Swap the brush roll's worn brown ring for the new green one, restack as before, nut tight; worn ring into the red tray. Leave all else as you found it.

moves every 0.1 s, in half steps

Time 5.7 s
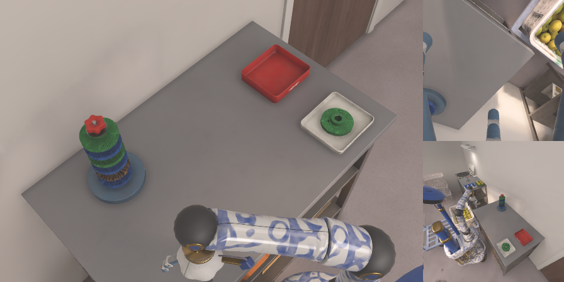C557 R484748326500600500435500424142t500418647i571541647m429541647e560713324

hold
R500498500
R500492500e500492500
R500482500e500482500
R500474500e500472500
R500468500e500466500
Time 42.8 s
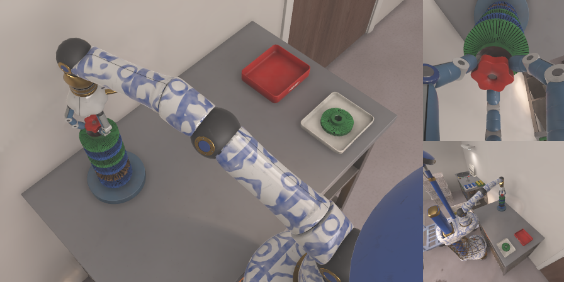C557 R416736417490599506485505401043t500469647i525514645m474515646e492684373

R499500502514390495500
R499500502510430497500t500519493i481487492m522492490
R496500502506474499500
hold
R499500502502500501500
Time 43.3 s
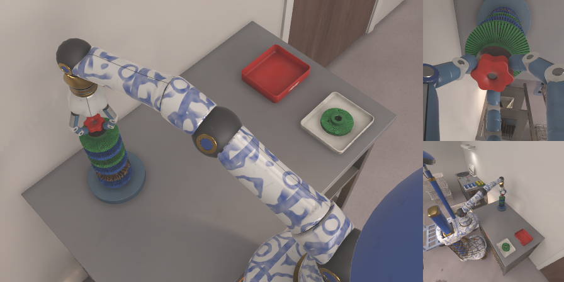C557 R416736417490599506527509404043t500469647i525513645m475515646e493684373

R499500502
hold
Rt500515495i485490495m516493494
R499500502502502501500t500505499i495497499m506498499
R499500502502504501500t500499500i500500501m499500500
R499500502500504503500t500499500i501501500m499501500
R499500502500504503500t500498500i501501500m499501500
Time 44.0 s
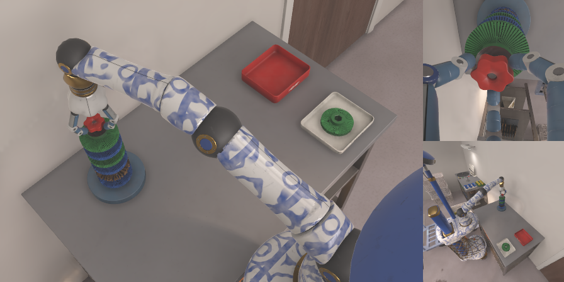C557 R416736417490599507525509404047t500467648i527514646m473516646e493684373

R499500502502506501500t500498500i501501500m499501500
R497500500500514503500t500495499i504503500m495502500
R497500500495550504500t500494499i507506500m492504500
R500498500490592507500i508506500m494503500
R500500500488614509500i504504500
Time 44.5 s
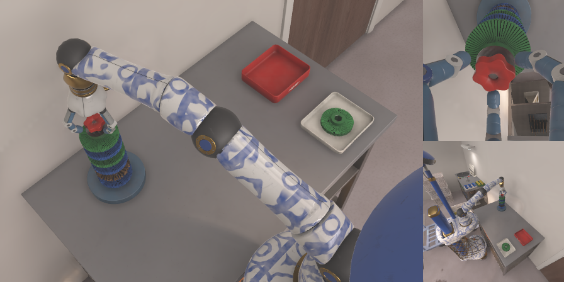C557 R416737417490599507499507400059t500461647i532518646m467519646e492684373

R502498501488618509500i501501500
R500498500488616509500e500500500
R500500497488616509500
R501500498486618509500
R500500500487616511500
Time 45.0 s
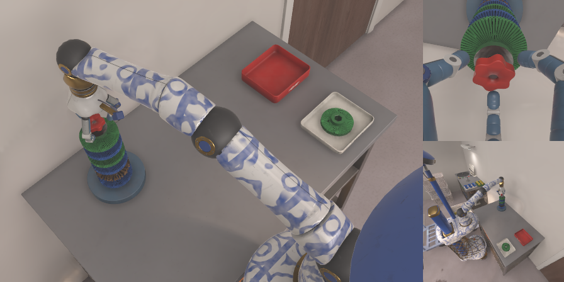C557 R416736417489599507407493465064t500460647i535520646m466520646e492683372

R502500501488616509500
R502498501488618509500
R500498500487618511500
R500500500487616511500
R502500501486618509500
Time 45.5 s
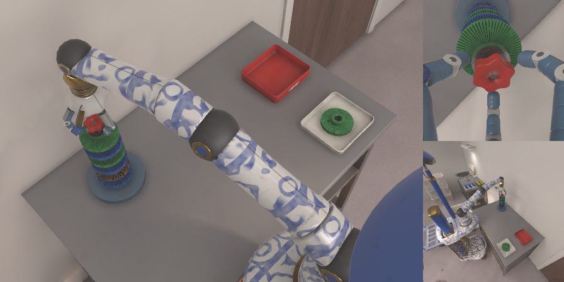C557 R416736417489599508420487558064t500460647i535520646m466520646e491682370

R500500500486616509500
R498500499488616509500
R500500500488618509500
R502500501488616509500
R502500501488618509500
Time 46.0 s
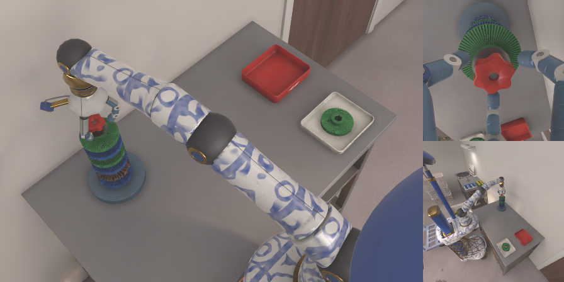C557 R416737417489599507526496597064t500460647i535520646m466520646e490682368

R500498500488618509500
R500498500487616511500
R500500500487616511500
R500500500488616509500
R500500500488616509500
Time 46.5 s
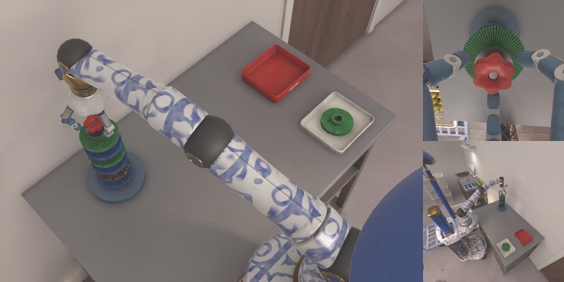C557 R416737418489599507594508532064t500460647i535520646m466520646e489682366

R500500500488610509500
R500498500494570505500
R500498500497524500500
hold
R502500501500500500500
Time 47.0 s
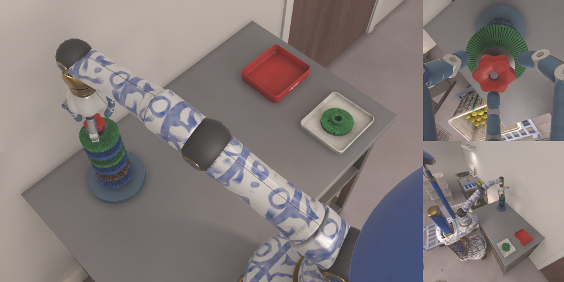C557 R416737417490599507595512470064t500460647i535520646m466520646e488683366

hold
hold
Rt500503500i498499500m502499500
Rt500505500i496498500m504498500
Rt500505500
Rt500505500i496498500m504498500
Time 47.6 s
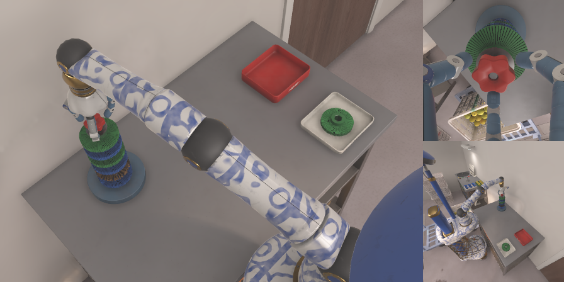C557 R416736418489599508595512470057t500464647i532519646m468518646e488683365

Rt500505500i497498500m504498500
Rt500505500i497498501m504498501
Rt500505500i497498501m504498501
Rt500501500i496498500m504497500
Ri495497500m500500499
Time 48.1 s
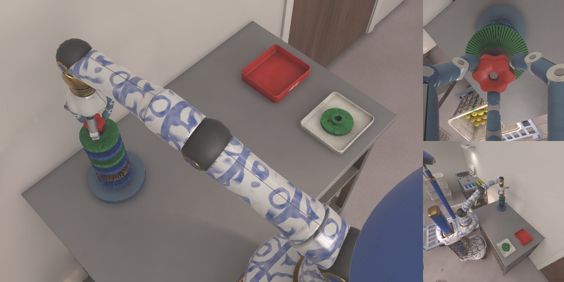C557 R416736418489599507595512470048t500468647i527516647m472516647e488683365

Rt500505498i496497498m505497498
Rt500512496i488493495m514492495
Rt500519493i480489491m522487491
R501500498500492500500t500520493i478487490m524486489
R501498498505456496500t500519493
R500498500509416494500
R500498500512394491500m523488490
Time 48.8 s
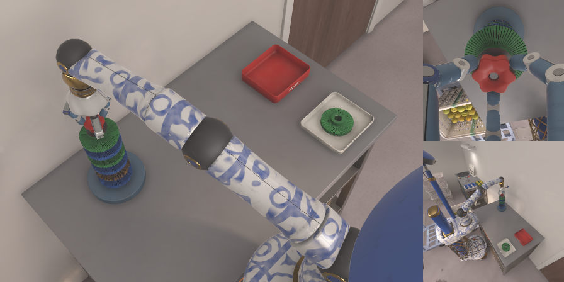C557 R416737417489599507599511491044t500471646i526515646m473515646e488683366

R502498501512390491500
R502498501512390491500
R502498501513390492500
R502498501513390492500
R502498501513390492500
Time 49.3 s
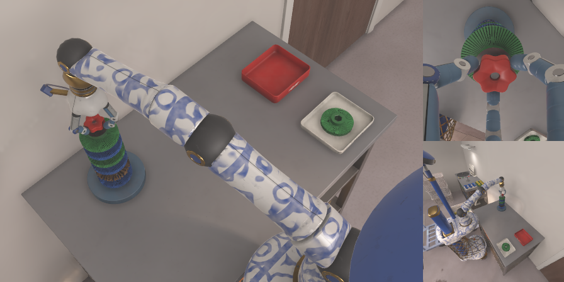C557 R416736417489599506551500586044t500472646i527516647m473515646e489683368

R500498503513392492500t500517494i477486489
R500498503513392492500
R500498503516390492500
R499498502516390492500
R499498502515390493500t500516494i478485488m525489488
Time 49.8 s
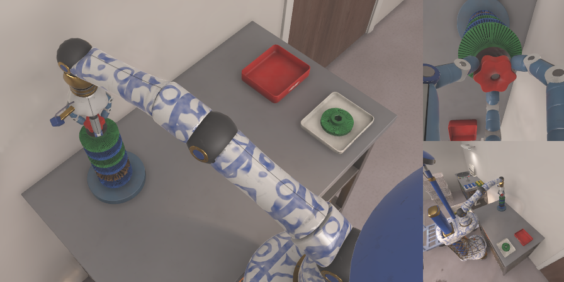C557 R416736417490599506455490589044t500472645i526517647m472515647e490683369

R498498503513390492500
R498498503515390493500
R496498502515392493500
R496496502515392493500i479484489m526490488
R496498502513392492500
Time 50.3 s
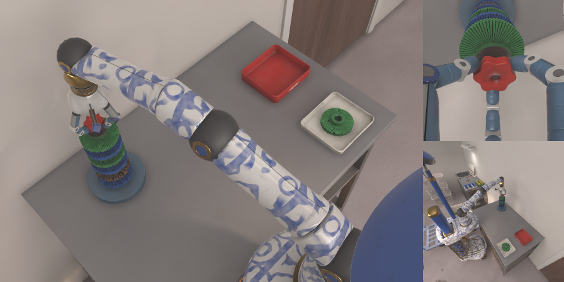C557 R416736417490599506401490508044t500472645i525516646m473515647e491683371

R497498500514390495500
R496498499514390495500
R496498499515390493500
R497496500513390492500i481485490m527491487
R497496500513392492500
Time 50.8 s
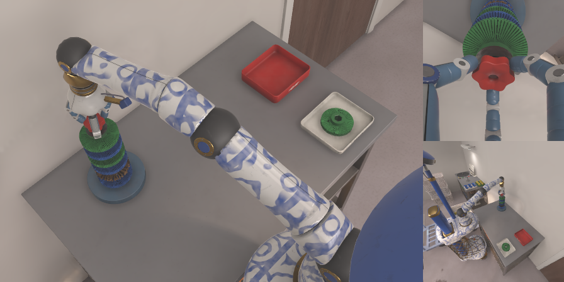C557 R416736417490599506441499419044t500471646i525515645m473515647e492684372

R497496500514394495500
R498494499512404497500
R498494499511420496500i481487492m525491489
R500492500508444496500
R500494500504464498500i478488491m522489490
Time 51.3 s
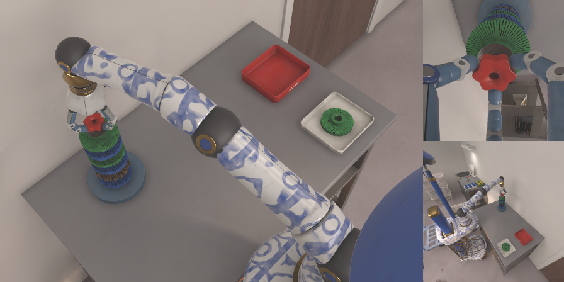C557 R416735417490599507516509402044t500470647i528514646m476516646e492684373

R500486500503482500500
R500478500
R500478500
R500484500i476488489m520488490
hold
